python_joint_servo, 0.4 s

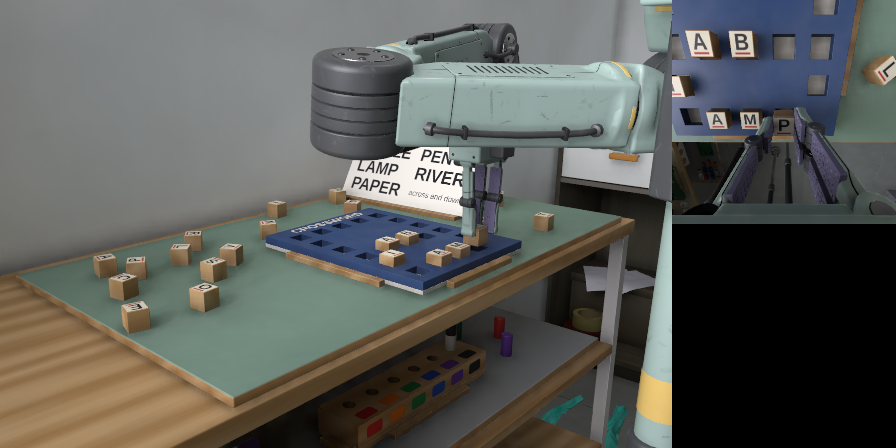R joints -83 90 80 141 -98 -96 98, 523 70 72, 0 0 -100, 41 -91 0, 25. Torso joints 608. Base. Camera -298 618 335, 90 -36 -27, -37 -93 -1
arm.servo_j([-1.453, 1.579, 1.395, 2.455, -1.710, -1.677, 1.712])
arm.gripper.move(0.025)
torso.move(0.608)
base.move(0.000, 0.000, 0.000)

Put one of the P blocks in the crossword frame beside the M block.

arm.servo_j([-1.454, 1.572, 1.408, 2.458, -1.695, -1.672, 1.710])
arm.gripper.move(0.016)
